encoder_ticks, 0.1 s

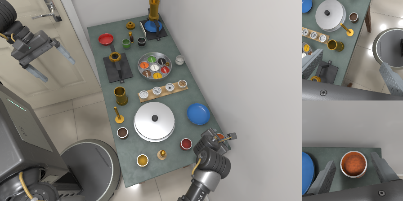R joints 59 52 -50 83 -58 -38 -78, 700 -462 913, 68 -9 -73, -13 -99 0, 68. L joints 135 34 -73 144 -61 29 -65, 310 84 1200, 21 -43 -88, -91 24 -34, 110. Torso joints 704. Base. Camera 312 -404 1697, 31 33 -89, 76 -65 2
2724,2642,1479,2996,1393,1618,1156,68,3579,2438,1222,3683,1353,2379,1308,110,704,0,0,2048

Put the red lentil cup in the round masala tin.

2718,2643,1478,2998,1405,1617,1151,68,3579,2438,1222,3683,1354,2379,1309,110,705,0,0,2048
